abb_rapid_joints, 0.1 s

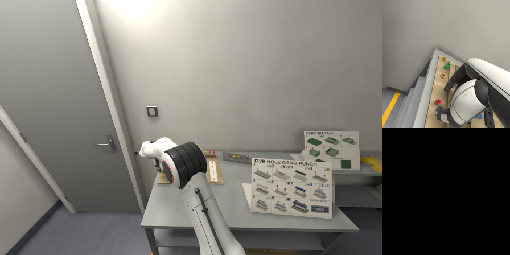R joints -19 36 86 -57 49 68, 757 146 67, -1 -1 -100, 85 -53 0, 27, tips 21 33 176, 21 100 178, 9 62 105, -14 57 94, -30 55 84. Torso joints 510. Base. Camera 31 133 756, 85 -24 -46, -27 -96 0
MoveAbsJ [-19.2,35.6,86.5,-57.4,49.2,67.5], vmax, fine, tool0;
g_MoveTo 26.8;
Set_thumb [21.1,32.9,176.5];
Set_index [21.4,99.9,177.8];
Set_middle [9.3,62.2,104.8];
Set_ring [-14.1,56.9,94.0];
Set_little [-30.5,55.3,84.2];
Set_torso [510.2];
Set_base [0.0,0.0,0.0];

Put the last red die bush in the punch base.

MoveAbsJ [-19.1,35.7,87.0,-57.6,48.3,68.5], vmax, fine, tool0;
g_MoveTo 27.0;
Set_thumb [20.7,32.8,176.5];
Set_index [21.6,99.1,177.8];
Set_middle [9.2,62.4,105.1];
Set_ring [-14.2,56.8,93.4];
Set_little [-30.2,55.3,84.3];
Set_base [0.1,-0.1,0.0];
